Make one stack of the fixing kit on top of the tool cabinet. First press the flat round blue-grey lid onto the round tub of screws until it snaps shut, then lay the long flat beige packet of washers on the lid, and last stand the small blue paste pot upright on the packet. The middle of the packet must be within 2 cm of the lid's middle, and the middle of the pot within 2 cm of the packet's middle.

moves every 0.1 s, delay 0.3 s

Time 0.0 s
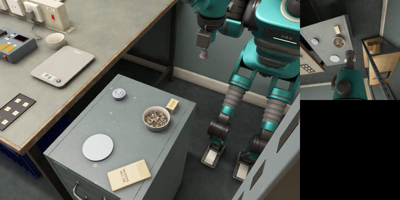C547 R537603384500600500587500451040e498575440

hold
R494503498500501500500
R484508495500502500500
R472513490500505500500
R462518486499509501500
R457521485499510501500
R455522485499511501500
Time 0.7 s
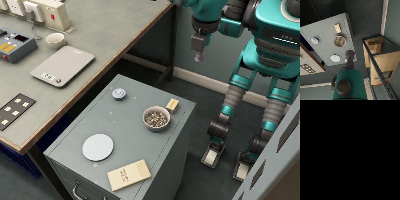C547 R530606382500600500585500448040e497578442

R455523484499511501500
R456524484498511501500e499505499
R456524484498511501500e499506496
R456524484499511501500e499508492
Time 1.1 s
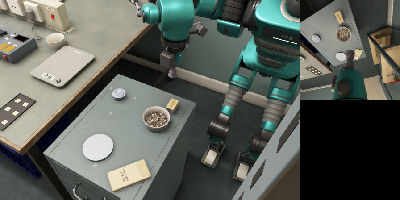C547 R508618374500600499574500433040e495584443

R456526484499511501500
R457527484498511502500
R459528485498510502500
R459530485499510501500
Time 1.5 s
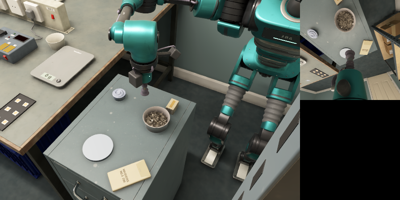C547 R491627369499600498564499423040e495587439

R460532485499511501500
R462534485498511501500
R465536486498511502500
R469539488498511502500
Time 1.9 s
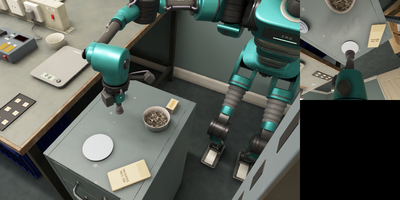C547 R473640362497600497550499414040e495592430

R475539490498511501500
R483537492498511501500
R491530495499508501500
R496520497499504501500
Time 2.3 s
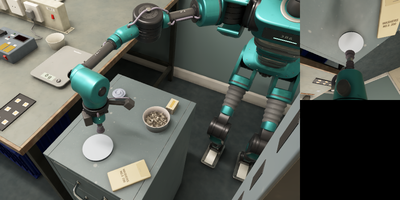C547 R459657358495600496535498406040e499602418

R498511498
hold
hold
R501500500
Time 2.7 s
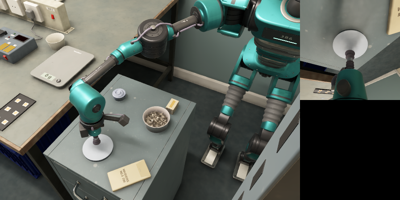C547 R456667357494600495528497404040e502609413

hold
hold
R500504500
R501510500500500500460
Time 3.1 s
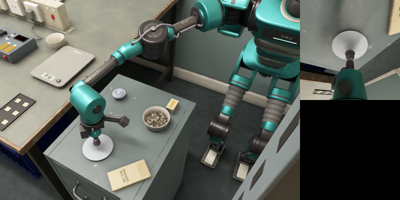C547 R456667356494600495528497404040e502609413

R502513499
R501510499
R500506500
hold
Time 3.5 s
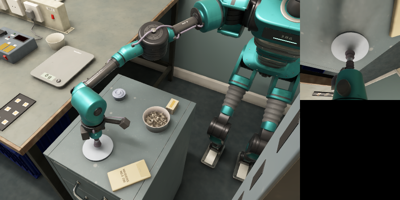C547 R457671356494600495528497404000e502611412

hold
R501489500
R504477502
R514468508
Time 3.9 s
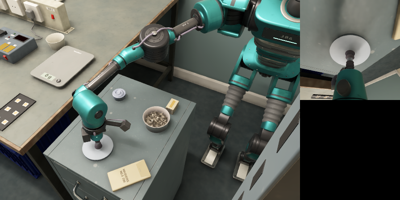C547 R457672356494600495528497404000e503612412

R526465514
R537473519e486474544
R544485523e490481542
R548494525
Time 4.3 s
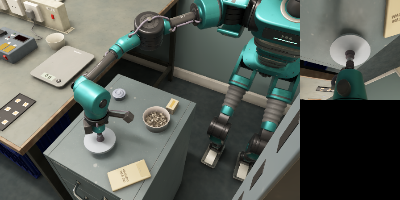C547 R463659359493600495528497404000e497602424

R548499525
R548500525
R547501525
R541503522
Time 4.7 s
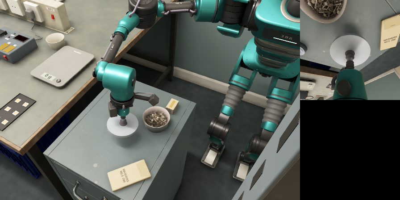C547 R483655370493600495528497404000e494596441

R534506518
R523509511
R512510506
R505506502
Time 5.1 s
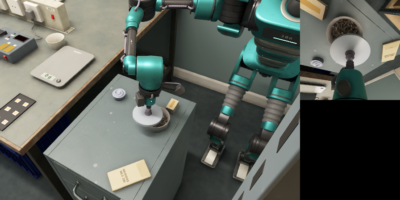C547 R501657379493600495528497404000e493597450

R502502501
hold
hold
R500503499
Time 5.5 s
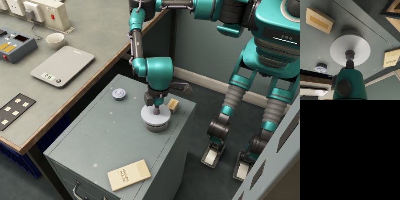C547 R505659381494600495528497404000e493598450

R501507499
R500508500e500497496
R500507500e500498498
R500506500
R500506500
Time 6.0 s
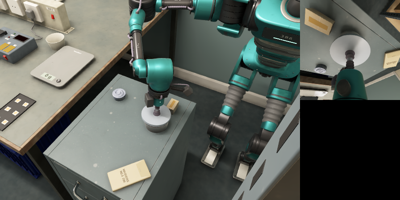C547 R505661381494600495528497404000e493597449

R500506500
R500509500500500500530
R499512500
R499515500
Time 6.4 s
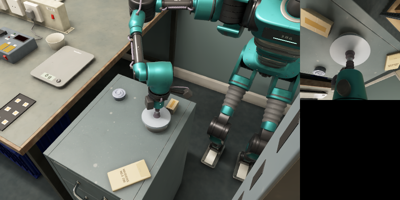C547 R505663381494600495528497404000e493598448

R499517500
R499515501
R499516501
hold
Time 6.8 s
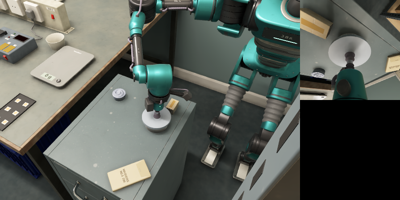C547 R505666380494600495528497404040e493599448

hold
R500500502
R500485501
R498475495
R495473486
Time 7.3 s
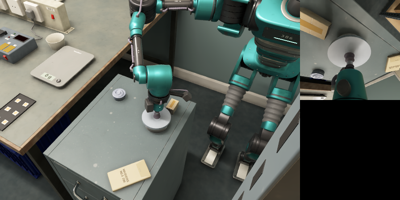C547 R505666381494600495528497404040e493599448

R489482472
R483492460e502494464
R480497454500500499500e505497457
R479498453500500499500e508501455
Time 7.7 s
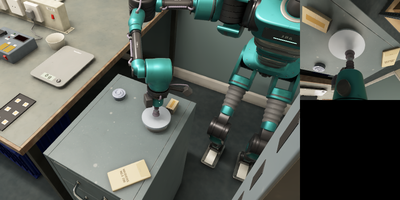C547 R503656376494600495528497404040e493596444

R480500453e511504455
R480502453500500500500e515507452
R479504455500500500500e520509452
R480508457500500499500
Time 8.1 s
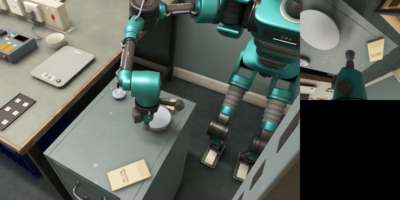C547 R494655356496600496528497404040e497596424

R485517466
R490523477
R494521488
R498516496
